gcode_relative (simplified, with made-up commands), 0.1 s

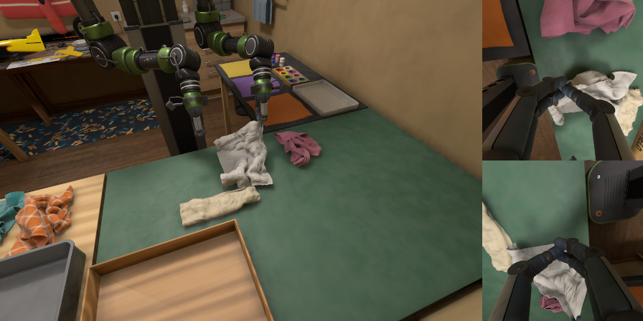R 449 57 139, 2 0 -100, -100 10 -2, 0, tips 0 -6 141, 12 -4 144, -12 -4 143. L 453 294 139, 2 0 -100, 98 -22 2, 0, tips 0 7 144, 12 -2 146, -12 -3 146. Base. Camera 1090 9 600, -68 21 -70, 33 94 -4

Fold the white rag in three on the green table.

T1 G91 G1 X-8.3 Y-0.3 Z-5.6 A0.0 B0.7 C0.0 S0.0
T2 G91 G1 X-8.1 Y-0.2 Z-5.9 A0.0 B0.8 C0.0 S0.0
